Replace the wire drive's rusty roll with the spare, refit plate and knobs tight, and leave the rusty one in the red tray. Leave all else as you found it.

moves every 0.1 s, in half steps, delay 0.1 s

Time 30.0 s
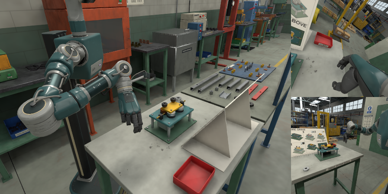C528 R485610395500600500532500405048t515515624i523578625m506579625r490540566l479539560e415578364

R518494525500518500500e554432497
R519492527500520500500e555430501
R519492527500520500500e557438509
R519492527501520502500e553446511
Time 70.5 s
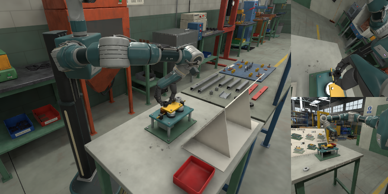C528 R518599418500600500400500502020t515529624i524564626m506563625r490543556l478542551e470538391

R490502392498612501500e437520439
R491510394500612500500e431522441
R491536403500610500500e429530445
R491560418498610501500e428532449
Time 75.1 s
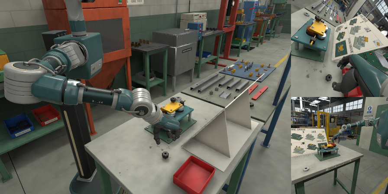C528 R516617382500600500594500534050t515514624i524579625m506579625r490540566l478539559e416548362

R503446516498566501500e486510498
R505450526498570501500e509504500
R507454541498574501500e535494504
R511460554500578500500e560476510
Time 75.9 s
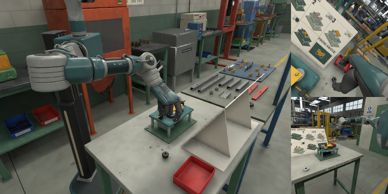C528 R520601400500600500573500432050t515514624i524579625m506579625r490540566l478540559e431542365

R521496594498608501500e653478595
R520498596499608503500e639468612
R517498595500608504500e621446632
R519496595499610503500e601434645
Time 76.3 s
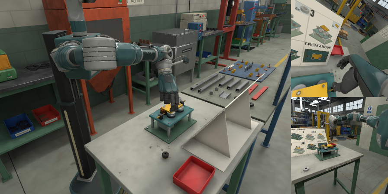C528 R525600419501600500507500400050t515514624i524579625m506579625r490540566l478540559e462536384

R519494595498610501500e582450645
R521494594498608501500e565484629
R517496585501588502500e546476624
R513500571501564502500e528458628
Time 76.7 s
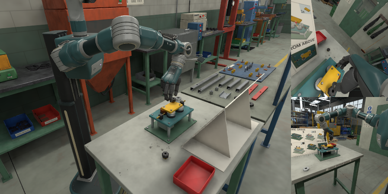C528 R529600438500600499436499423050t515514624i524579625m506579625r490540566l478540559e479526412

R510502550499536498500e514464603
R506512532e509494558
R502514514502504499500e507508521
R499510503
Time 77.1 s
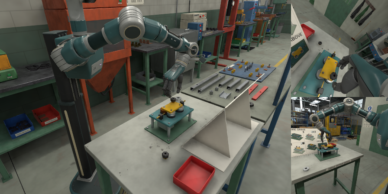C528 R531601447500600499421500439050t515514624i524579625m506579625r490540566l478540559e483520432

R498504501
hold
hold
R495512502500498500500t500501500i500499500m500499500
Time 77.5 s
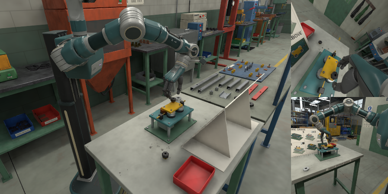C528 R531602447501600500420500439050t515514624i524579625m506579625r490540566l478540559e483521433

R494524501t500505500i500495500m500495500
R496532500501498502500
R498528501t500505500i500495500m500495500
R499518503t500504500i500495500m500495500
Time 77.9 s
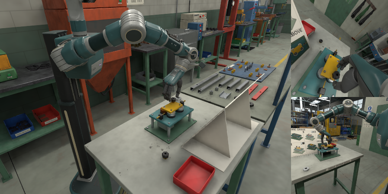C528 R531607447500600500421500438041t515518624i524575625m506574625r490540566l478540559e484523432

R497506503t500504500i500495500m500495500
Rt500504500i500495500m500495500
R496500502t500504500i500495500m500495500
Rt500505500i500495500m500495500
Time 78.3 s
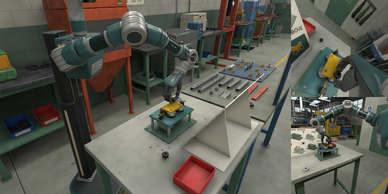C528 R530609447500600500421500438031t515523624i524569625m506568625r490540566l478540559e485524432

Rt500505500i500495500m500495500
Rt500500499i500495500m500495500
Rt500499500i500495500m500495500
Rt500502500i500499500m500499500
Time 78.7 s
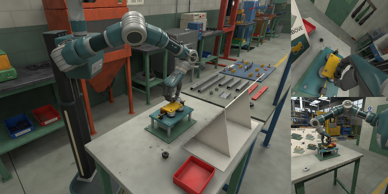C528 R531609447500600500421500438024t515525624i524563626m506563626r490540566l478540559e485524432

Rt501512498i499497499m500497498r500500499
R499500503500498500500t502521495i499494498m500494497r500500497l501500498
R499500503500484500500t502526492i498490496m499490495
R496500502500464500500t502523492r500500497l501501497e498500490
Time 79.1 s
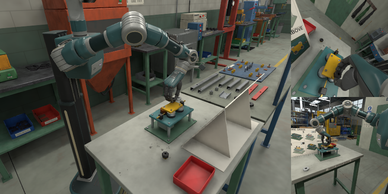C528 R531609447500600500422500437021t515527624i524562625m506562625r490540564l479540558e485524432

R495500502500432500500t502524492i498488496m499489495r500500497e493508461
R495498502502402499500m500489496l500500498e490514434
R495498502502384499500m500490496r500500497l500500498e484516422
R496498502502382499500e478516418
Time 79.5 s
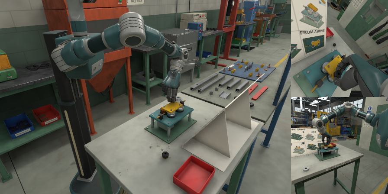C528 R531609447499600500465500406020t516528624i523563625m506561625r490540561l479540555e483525425

R497498503501382497500t499524492r500501497l500501498
R495498504501382497500
R495498504502380499500r500501498l500501498
R495498504502380499500e445492417
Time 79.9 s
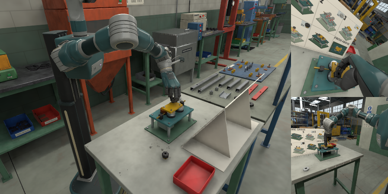C528 R531609447500600500545500411019t516528624i524563625m506562625r490541558l478541553e478525410

R494498505502380499500
R494498505502382499500t499522493r499501499l500500499
R494498505504384498500e432534408
R494498505504390498500
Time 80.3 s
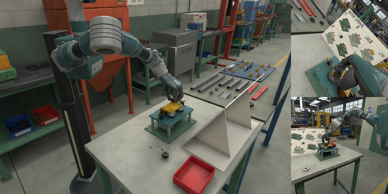C528 R531609447499600499596500473019t515529624i524564626m506563625r490542557l478541552e466524393

R493498503504406498500
R493498503502422499500
R494498505502434499500t502520493i498486495m500486494r500501499
R495498504502438499500
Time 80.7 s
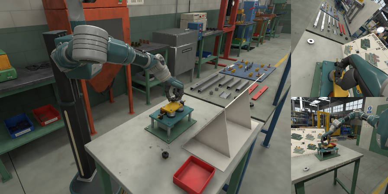C528 R531609447500600499594500535019t513530624i524563626m506564625r490542556l478541551e456529382

R495498502502438499500e490540478
R495496502502438499500e495572474
R496496502502438499500e501590478
R496496502500432500500t505521493i498487496m500487495e510598489
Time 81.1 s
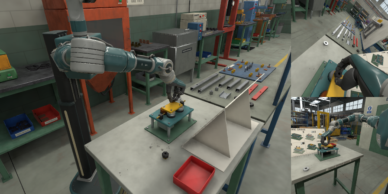C528 R531609447500600499570500571019t512529624i524563625m506564625r490543556l478541551e454536378

R496496502500418500500e524606504
R496496502503404501500
R496498502503392501500
R496496502502386499500
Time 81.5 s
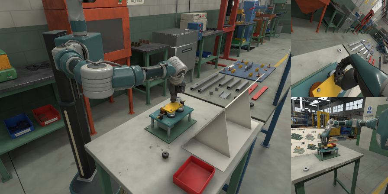C528 R531609447500600500518500598019t514529624i524563626m507563625r490543556l478541551e458554378

R496496502502382499500
R496498502500382500500e581498591
R496498502500382500500
R496498502500382500500e566486597
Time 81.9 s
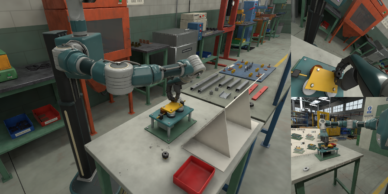C528 R531609447500600500440500580019t514528624i524562626m507563625r490543556l478541551e473559393

R496498502500382500500e555476591
R496498502499382498500
R496498500499382498500
R496498500500384500500e520444554
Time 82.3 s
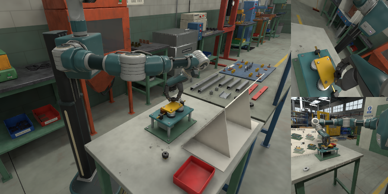C528 R531609447500600501400500509020t515528624i524562625m507562625r490543556l478541551e484555410

R498498501500408500500
R498498501500438500500
R498498501500468500500
hold
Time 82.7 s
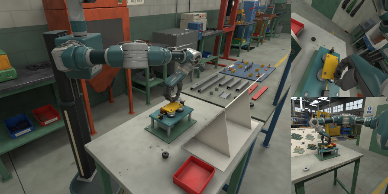C528 R530609447500600500412500453020t515527624i524562625m507562625r490543556l478541551e486547417

R496498502500498500500
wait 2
R498498501500502500500t503519495i498491497m499492497
R498498501500504500500t501507499i499496499m500497499
R497498503500506500500t500499500i500501500m500501500e500496504
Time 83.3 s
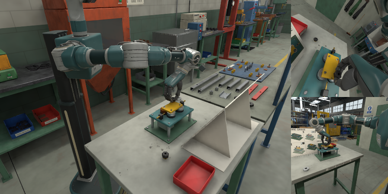C528 R530609447500600500413500451020t515527624i524562625m507562625r490543556l478541551e486546417

R497498503500516500500t500499500
R499498503498552501500t500499500i500502500m500502500
R499500503498590501500t501498500i500502500m500502500e495522485
R498500501498612501500t501496500i500506500m500506500r500500501l500500501
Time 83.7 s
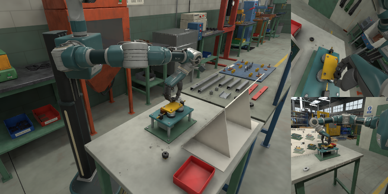C528 R530608447500600500406500466024t514525625i524563626m507563625r490543556l478541551e486547417

R496498502500618500500t501494500i500510500m500509500r500499504e480516446
R496498502500618500500t500497500i500507500l501498505
R497496503500618500500m500504500r500498506l501499503e454502418
R497498503500618500500t500501500r500500504l501497504
